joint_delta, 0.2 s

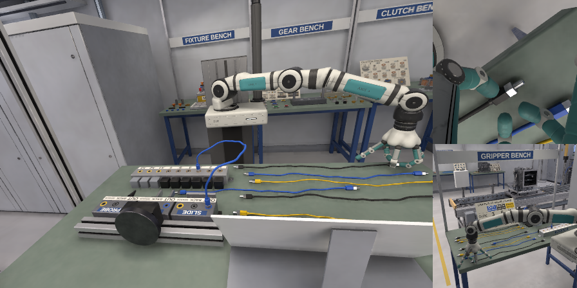R joints -62 77 29 0 73 65, 420 666 13, 0 1 -100, 100 -6 0, 33, tips 0 -25 132, 111 -36 130, 14 20 132, -14 20 132, -111 -36 131. Torso joints 659. Base. Camera 1152 87 473, -90 -14 -41, -10 99 -11

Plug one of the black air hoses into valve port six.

R504429602499465496500i501500500m500500500r501499500l498499498 B500500500
